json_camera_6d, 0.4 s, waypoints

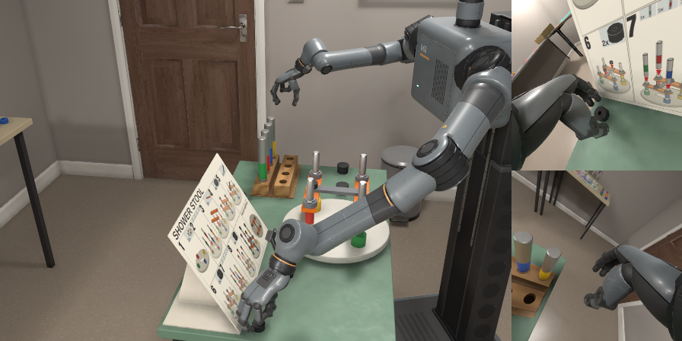R 112 -257 1973, 3 88 47, -93 -15 35, 49, tips 17 14 124, 26 79 124, 6 80 125, -13 41 67. L 7 349 1253, 3 89 46, 78 -31 54, 47, tips 17 -15 123, 26 -79 125, 6 -79 125, -13 -40 66. Base. Camera 916, -3 -89 -46
{"right": {"position": [0.112, -0.257, 1.973], "rotation": [-0.378, 0.441, -0.814, -0.925, -0.154, 0.346], "gripper": 0.049, "thumb": [0.017, 0.014, 0.124], "index": [0.026, 0.079, 0.124], "middle": [0.006, 0.080, 0.125], "ring": [-0.013, 0.041, 0.067]}, "left": {"position": [0.007, 0.349, 1.253], "rotation": [-0.624, -0.344, 0.702, 0.781, -0.310, 0.543], "gripper": 0.047, "thumb": [0.017, -0.015, 0.123], "index": [0.026, -0.079, 0.125], "middle": [0.006, -0.079, 0.125], "ring": [-0.013, -0.040, 0.066]}, "base": [0.000, 0.000, 0.000]}

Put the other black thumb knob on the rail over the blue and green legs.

{"right": {"position": [0.112, -0.257, 1.973], "rotation": [-0.378, 0.441, -0.814, -0.925, -0.154, 0.346], "gripper": 0.049, "thumb": [0.017, 0.014, 0.124], "index": [0.027, 0.080, 0.125], "middle": [0.006, 0.080, 0.125], "ring": [-0.013, 0.041, 0.066]}, "left": {"position": [0.007, 0.359, 1.258], "rotation": [-0.624, -0.344, 0.702, 0.781, -0.309, 0.543], "gripper": 0.047, "thumb": [0.017, -0.015, 0.123], "index": [0.026, -0.078, 0.125], "middle": [0.006, -0.078, 0.125], "ring": [-0.013, -0.040, 0.067]}, "base": [0.000, 0.000, 0.000]}
